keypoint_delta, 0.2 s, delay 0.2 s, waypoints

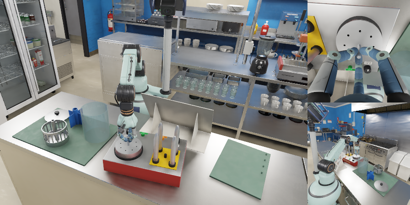R -102 690 825, 1 100 0, -75 1 66, 6, tips 0 -10 146, 9 5 146, -11 6 146. Base. Camera 852, 2 50 86, 100 -3 0

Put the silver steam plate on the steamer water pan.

R500499500507501495494501506t500495500i504502500m496502500 B500500500
